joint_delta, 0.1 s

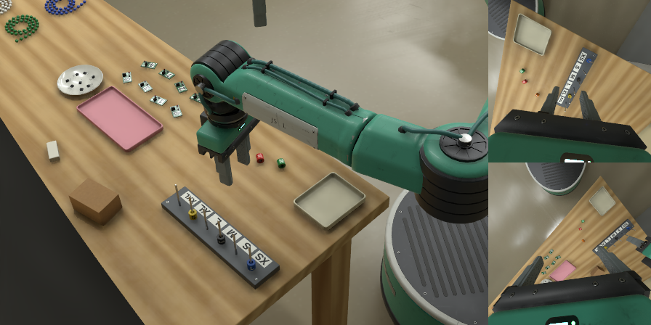R joints 107 13 -88 85 -74 97 -107, 577 27 345, 0 0 -100, 0 100 0, 110. L joints 92 45 -92 90 91 -89 7, 647 269 187, -1 0 -100, 62 79 -1, 42. Torso joints 595. Camera 640 1118 1104, -1 -68 -73, -99 9 -7

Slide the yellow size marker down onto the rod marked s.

R497501498504497496502500 L481435493407488523387494 T505
